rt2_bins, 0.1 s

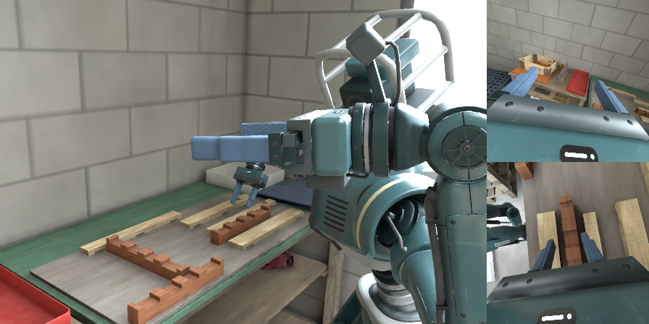R 270 -527 119, 37 48 -80, 79 -62 0, 51. L 371 440 546, 90 -43 -12, -44 -90 -5, 110. Base. Camera 399 865 637, -9 -96 -26, -100 8 4

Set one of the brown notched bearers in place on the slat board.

0 127 123 125 126 129 126 138 128 128 128 128 128 128 0 128 128 128
